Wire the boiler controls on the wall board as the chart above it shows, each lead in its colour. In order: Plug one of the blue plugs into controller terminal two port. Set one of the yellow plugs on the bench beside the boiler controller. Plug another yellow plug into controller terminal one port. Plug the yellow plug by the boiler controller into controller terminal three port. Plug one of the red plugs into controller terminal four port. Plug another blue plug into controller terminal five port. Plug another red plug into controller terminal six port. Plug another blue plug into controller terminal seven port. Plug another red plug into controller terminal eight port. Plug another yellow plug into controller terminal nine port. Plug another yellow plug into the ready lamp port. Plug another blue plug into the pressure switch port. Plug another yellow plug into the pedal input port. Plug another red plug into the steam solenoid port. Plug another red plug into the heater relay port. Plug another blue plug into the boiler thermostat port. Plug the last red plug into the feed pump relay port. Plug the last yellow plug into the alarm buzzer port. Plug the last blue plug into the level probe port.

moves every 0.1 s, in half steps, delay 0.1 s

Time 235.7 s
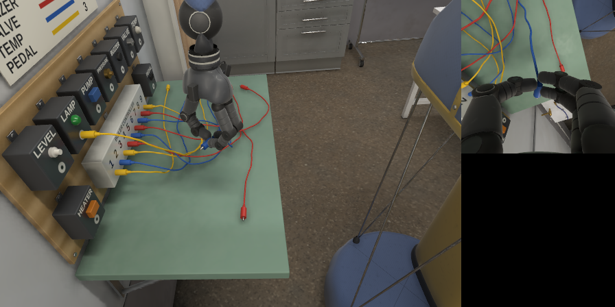C542 R481607385494599491581500441002t500487658i515509659m485515661e504474488

R460466543500538500500t500516490i500490494m500483492e518486530
R457466542502540499500t500513492i500492495m500486493
R458468539503540501500i500492496m500486494
R457470542501540502500t500514491i500491495m500485493
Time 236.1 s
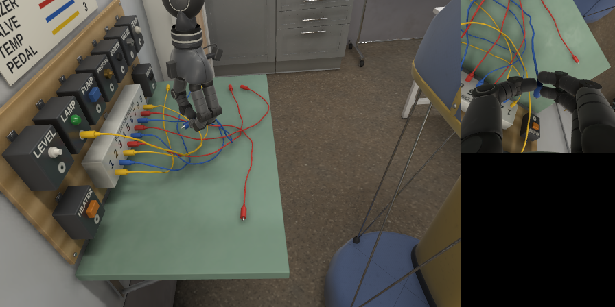C542 R472600395492599493561499421002t500487659i515509659m485515661e508471495

R457470542501540502500t500516490i500489494m500484492
R456468544500540500500t500513492i500492495m500486493
R455468543500540500500t500514492i500491495
R455470543501540502500i500492495e511494515
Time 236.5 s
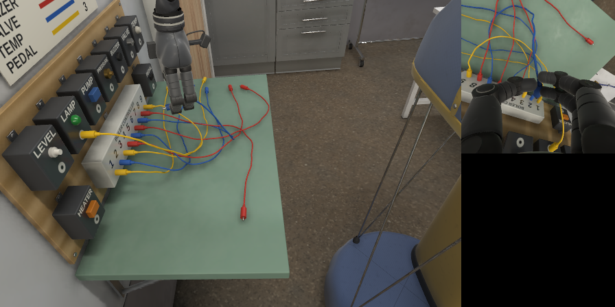C542 R462594404490599496535499406002t500487659i515509660m485514661e512470500

R455470541501538502500t500513492e510492509
R452472539501538502500e506496506
R439482533501530502500e497504497
R426494525501522502500e486512484
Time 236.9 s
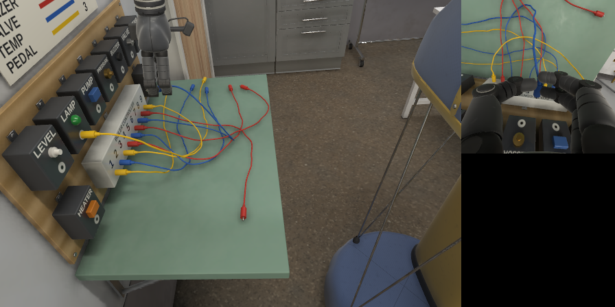C542 R452588414488599499506499400002t500487659i515509660m485514661e514468503

R432504512e482514477
R448506503t500515490i500490494m500485492
R473502496i500491494
Rt500513492i500492495m500486493
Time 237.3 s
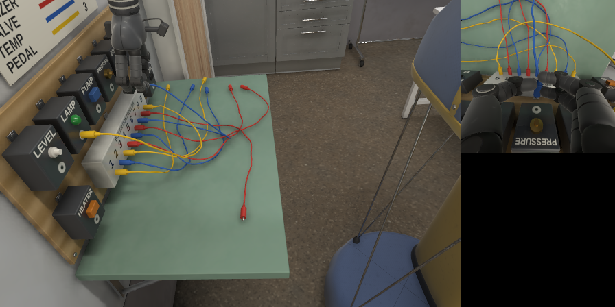C542 R438589418488599500497499400002t500487659i515509660m485514661e511470499

hold
hold
R501498497
hold
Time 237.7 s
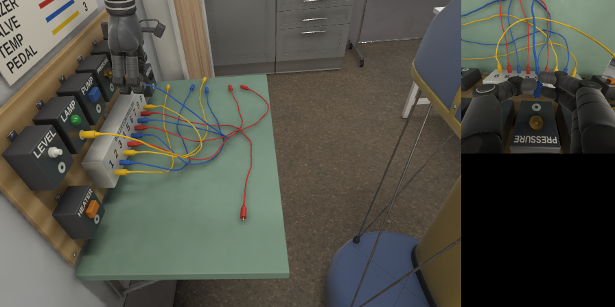C542 R437589418488599500497500400002t500487659i515509660m485514661e511470499

hold
hold
hold
hold
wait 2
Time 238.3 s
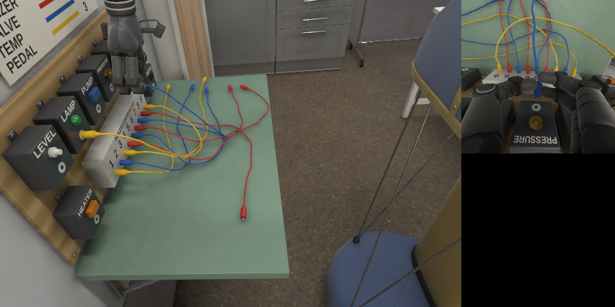C542 R437589418488599500497500400002t500487659i515509660m485514661e511470499

R504496499
hold
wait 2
R489496499503496501500
R478494499503492501500
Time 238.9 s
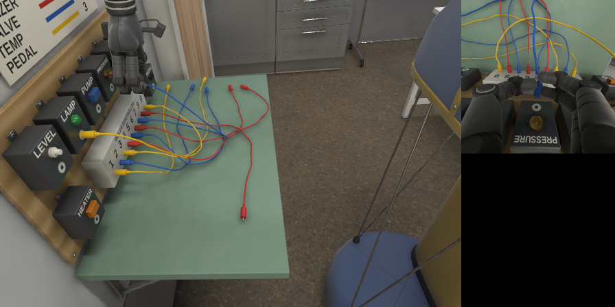C542 R437589418488599500497500400002t500487659i515509660m485514661e511470499

R474494498503492501500
R475494500
R478496499501498502500
R482496498
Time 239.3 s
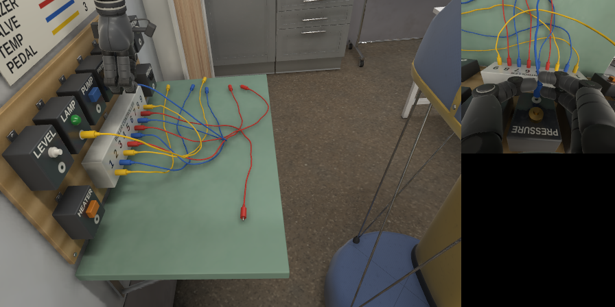C542 R431588418487599501502501400002t500487659i515509660m485515661e510470496

R483496499
R481496500t500515490i500490494m500484492
R485498499t500516489i500489493m500483491
Rt500518488i500488492m500481490
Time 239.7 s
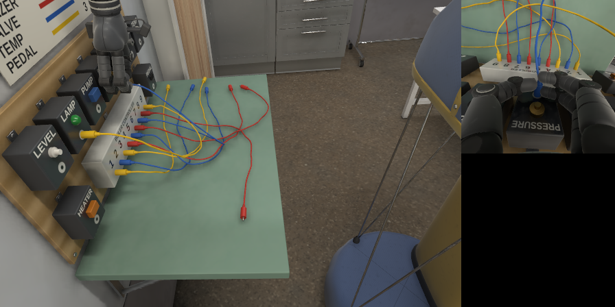C542 R428589418487599501502501400002t500487659i515509660m485515661e509471495

hold
hold
R497496497t500516489i500490493m500484491
R501496497t500506495i500499497m500492495
R502496499t500495499i500509500m500503498
